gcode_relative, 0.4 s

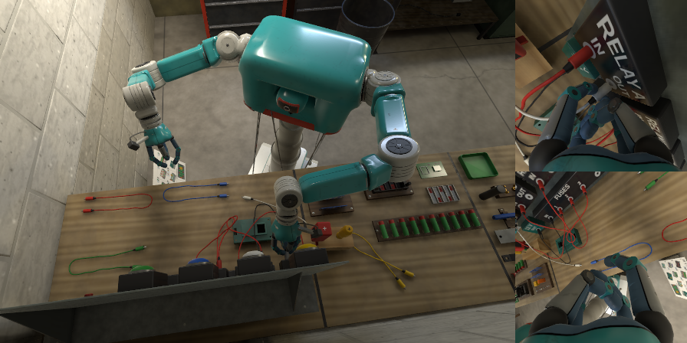R 516 -279 1107, 43 42 -80, -57 -56 -60, 0, tips 0 22 80, 15 0 123, 0 -7 98, -15 0 123. L 627 155 1043, 52 24 -82, 59 59 55, 0, tips 0 -22 80, 15 0 125, 0 8 98, -6 0 120. Base. Camera 765 112 1860, -39 -15 -91, -37 93 1

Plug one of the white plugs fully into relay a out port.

T2 G91 G1 X1.7 Y-0.5 Z-1.0 A11.0 B6.5 C0.7 S0.0
